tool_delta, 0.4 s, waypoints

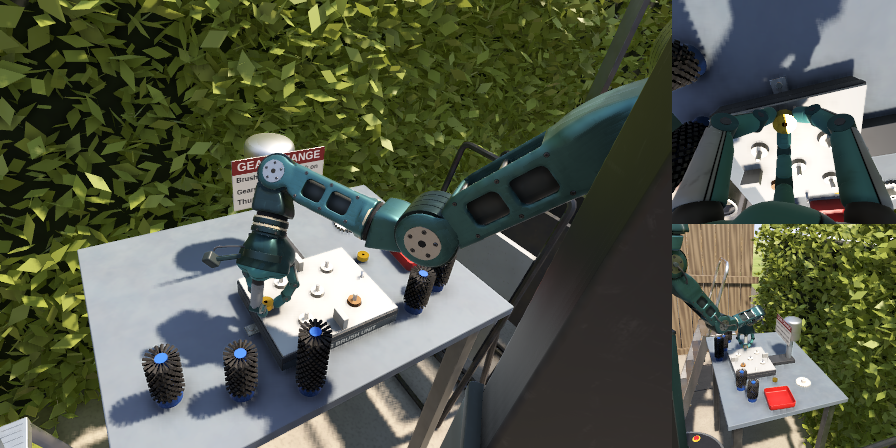R -74 561 535, 0 100 1, 21 0 98, 22, tips 0 -19 152, 17 10 152, -16 9 152. Base. Camera 624, 6 57 82, 100 -10 0

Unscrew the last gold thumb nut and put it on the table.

R510490481500500510485t500513494i481489489m516490490 B500500500
